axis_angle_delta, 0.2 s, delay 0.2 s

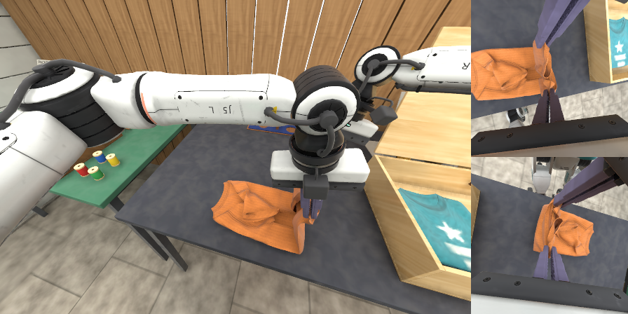R 453 -203 966, -12 25 -96, 23 95 21, 8. L 331 -164 966, 1 -27 -96, -26 -93 26, 4. Base. Head 0 42. Camera 154 0 1287, 74 0 -67, 0 -100 0

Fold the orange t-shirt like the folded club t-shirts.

right position: 0.9 2.6 -0.2; rotation: -0.96 0.26 0.02 2.0; gripper: 0.8
left position: 0.8 2.6 -0.2; rotation: -0.95 0.32 0.01 1.9; gripper: 0.2
base: 0.0 0.0 0.0
head: 0.1 0.0
